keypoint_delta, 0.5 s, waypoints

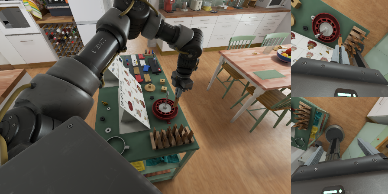R 338 241 -2, 0 100 0, 78 0 -62, 110. L 174 477 473, 0 100 0, 41 0 -91, 5. Base. Head 38 46. Camera 735, 0 73 69, 100 0 0

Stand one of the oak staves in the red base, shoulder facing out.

R501500498 L474564527493500502506500496 B500500500
